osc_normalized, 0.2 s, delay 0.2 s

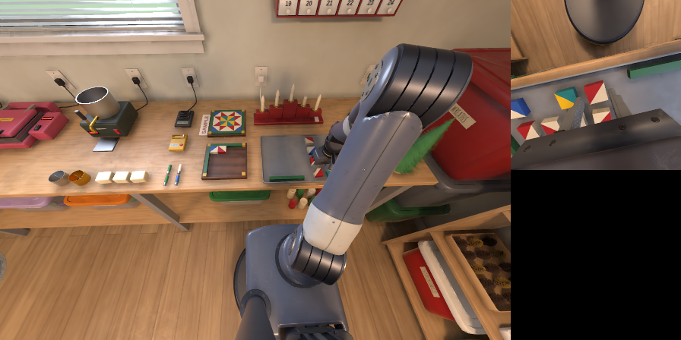R 413 -161 47, 1 0 -100, -6 100 0, 48. Base. Camera 11 150 687, 54 -2 -84, -5 -100 0

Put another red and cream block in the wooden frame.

[0.004, 0.002, -0.044, 0.000, 0.001, -0.007, 0.13, 0.000, 0.000, 0.000]
